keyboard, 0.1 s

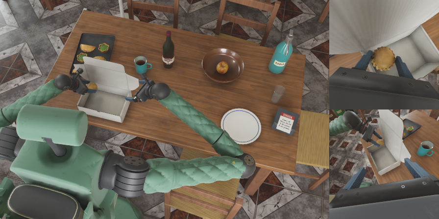R -156 1502 971, -66 61 44, 55 0 83, 110. L -427 1689 1116, 52 77 38, 59 0 -81, 66. Base. Camera 1809, 0 87 50, 100 0 0

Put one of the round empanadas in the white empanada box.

L> d23 f2 s5 e1 x2
